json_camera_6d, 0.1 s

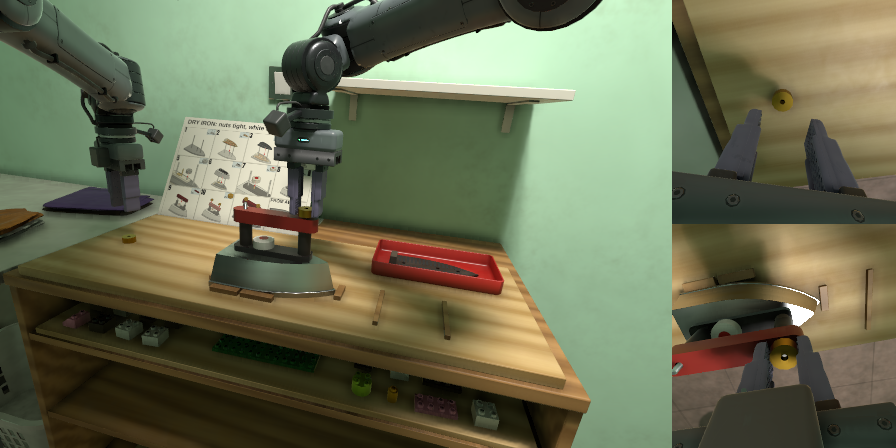R -48 -27 568, -7 95 31, 97 14 -22, 26. L -435 -45 728, -7 95 31, 83 23 -51, 42. Base. Camera 321, 7 -95 -31
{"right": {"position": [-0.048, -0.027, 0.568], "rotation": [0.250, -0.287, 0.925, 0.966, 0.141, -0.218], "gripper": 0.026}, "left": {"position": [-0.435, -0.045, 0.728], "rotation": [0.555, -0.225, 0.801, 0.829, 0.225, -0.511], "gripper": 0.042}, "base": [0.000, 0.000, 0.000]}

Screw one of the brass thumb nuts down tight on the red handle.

{"right": {"position": [-0.048, -0.026, 0.568], "rotation": [0.414, -0.258, 0.873, 0.908, 0.188, -0.375], "gripper": 0.041}, "left": {"position": [-0.435, -0.045, 0.728], "rotation": [0.555, -0.225, 0.801, 0.829, 0.225, -0.511], "gripper": 0.042}, "base": [0.000, 0.000, 0.000]}
